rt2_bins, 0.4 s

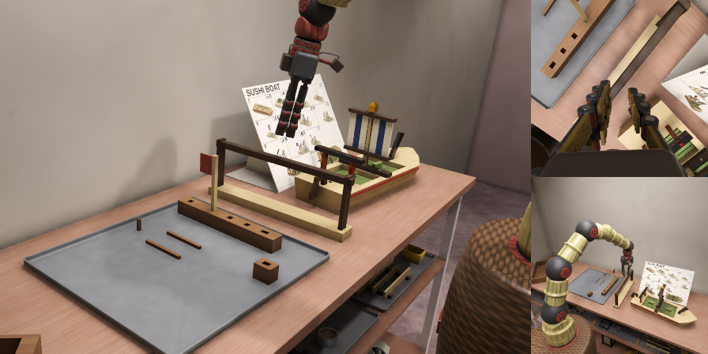R 651 -207 229, 14 8 -99, 56 -83 1, 25. Camera 133 919 562, 42 -84 -35, -88 -47 8

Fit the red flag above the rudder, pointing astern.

0 150 165 136 135 119 71 204
